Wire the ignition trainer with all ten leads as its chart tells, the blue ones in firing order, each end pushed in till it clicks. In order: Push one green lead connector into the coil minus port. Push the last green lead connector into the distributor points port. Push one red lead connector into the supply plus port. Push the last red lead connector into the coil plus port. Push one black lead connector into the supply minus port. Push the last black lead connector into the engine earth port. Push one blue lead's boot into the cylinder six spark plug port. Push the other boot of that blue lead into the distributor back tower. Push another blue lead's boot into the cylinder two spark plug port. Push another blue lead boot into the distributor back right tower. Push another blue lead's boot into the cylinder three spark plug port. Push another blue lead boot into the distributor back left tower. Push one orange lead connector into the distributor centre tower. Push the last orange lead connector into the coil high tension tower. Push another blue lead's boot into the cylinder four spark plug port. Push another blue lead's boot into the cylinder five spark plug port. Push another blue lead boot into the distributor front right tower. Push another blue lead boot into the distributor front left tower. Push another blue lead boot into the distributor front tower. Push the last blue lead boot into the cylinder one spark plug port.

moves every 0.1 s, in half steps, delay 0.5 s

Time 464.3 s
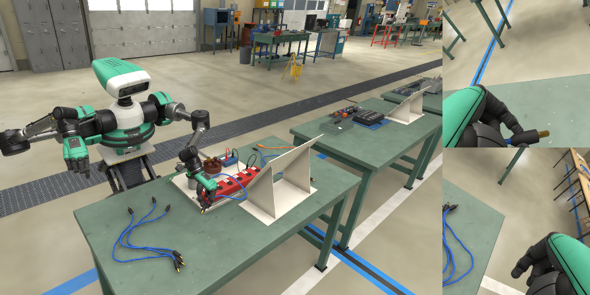C529 R380650459501600501551500414015t515526624i515568625m507543574r490540566l478539560e294641497 L492691474496598479409505541003t515465624i516440625m507456563r490458556l478459551e479644580

L506474571502542472500
L508480577502542472500
L508486581502542472500
L508490586501542474500
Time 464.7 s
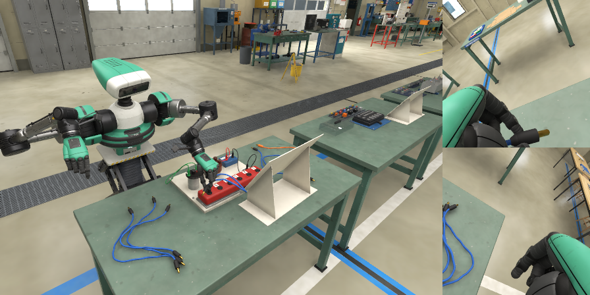C529 R380650459500600501551500414015t515526624i515568625m507543574r490540566l478539560e294641497 L493676488512597479430523568003t515466624i516440625m507456563r490457556l478458550e490637601

L510492587501540474500e497510614
L510496587501540474500
L509500588501540474500
L509502588504542473500
